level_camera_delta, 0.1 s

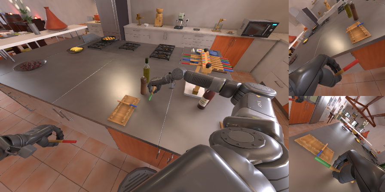R 59 462 505, -18 98 7, -92 -20 35, 7, tips 14 35 124, 23 57 126, 6 58 125, -10 42 56, -22 41 51. L -404 463 168, 0 100 0, -4 0 -100, 7, tips 15 -36 124, 24 -58 125, 6 -58 125, -10 -43 55, -22 -42 51. Base. Head -28 45. Camera 604, 0 71 71, 100 0 0

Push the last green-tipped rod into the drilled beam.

R498500501500500500493t502513495i499493498m500494497r500500500l500500500 L498501501500500500493t501489497i500506498m499506497r500501501l500500500 B496496500 E500500
